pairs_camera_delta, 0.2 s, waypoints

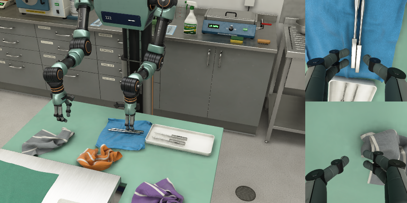R -432 76 1605, 11 85 51, -32 51 -80, 27, tips 0 -23 145, 12 21 147, -12 21 146. L -106 120 1615, -1 84 54, 16 -54 83, 26, tips 0 22 146, 12 -21 147, -12 -21 147. Base. Camera 1884, 1 -84 -55

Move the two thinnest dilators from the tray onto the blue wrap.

R: position x=+0 y=+0 z=+0 grip=+1 thumb thumb_x=+0 thumb_y=+0 thumb_z=+0 index index_x=+0 index_y=+1 index_z=+0 middle middle_x=+0 middle_y=+0 middle_z=+0 | L: position x=+1 y=+0 z=-1 grip=+3 thumb thumb_x=+0 thumb_y=+4 thumb_z=+0 index index_x=+0 index_y=-4 index_z=+0 middle middle_x=+0 middle_y=-4 middle_z=+0 | base forward=+0 left=+0 turn_left=+0.0
